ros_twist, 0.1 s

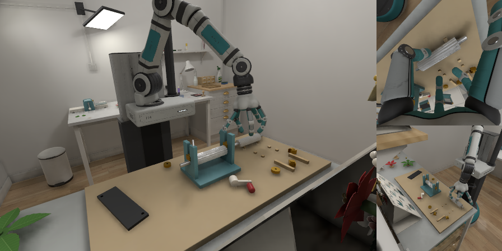R 498 261 79, 21 0 -98, 98 1 21, 64, tips 0 -40 147, 112 -37 129, 23 32 146, -23 32 146, -113 -36 129. Base. Camera 1000 -302 373, -82 46 -34, 50 86 -6

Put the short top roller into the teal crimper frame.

twist: {linear: {x: 0.002, y: 0.000, z: -0.060}, angular: {x: 0.00, y: 0.00, z: 0.00}}
gripper: {position: 0.063}
thumb: {thumb_x: 0.000, thumb_y: 0.018, thumb_z: 0.000}
index: {index_x: 0.000, index_y: 0.000, index_z: 0.000}
middle: {middle_x: 0.000, middle_y: 0.000, middle_z: 0.000}
ring: {ring_x: 0.000, ring_y: 0.000, ring_z: 0.000}
little: {little_x: 0.000, little_y: 0.000, little_z: 0.000}
cmd_vel: {linear: {x: 0.000, y: 0.000}, angular: {z: 0.00}}
